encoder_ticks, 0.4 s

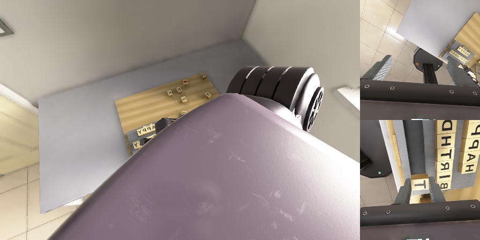R joints -31 18 -11 122 -31 -82 -12, 282 -183 66, 11 -6 -99, 88 -46 12, 33. L joints 144 14 -140 74 -81 57 130, 545 192 542, 0 0 -100, 0 -100 0, 110. Torso joints 869. Base. Head -50 64. Camera 94 -48 759, 28 -34 -90, -77 -64 0
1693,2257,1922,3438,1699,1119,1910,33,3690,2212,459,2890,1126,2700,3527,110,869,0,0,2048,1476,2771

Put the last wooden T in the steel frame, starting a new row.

1704,2295,1892,3408,1721,1156,1931,20,3690,2213,460,2890,1126,2700,3527,110,869,0,0,2048,1478,2771
